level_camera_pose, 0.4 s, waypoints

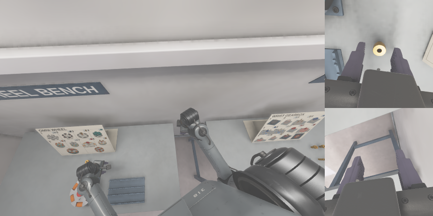R 129 691 176, 0 100 0, 7 0 100, 56. L -418 891 -63, 0 100 0, 7 0 100, 46. Base. Camera 1807, 0 91 42, 100 0 0
R532673294500600500507500600056 L396723234500600500507500600046 B500500500

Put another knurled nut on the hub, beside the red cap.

L396731235500600500507500600046
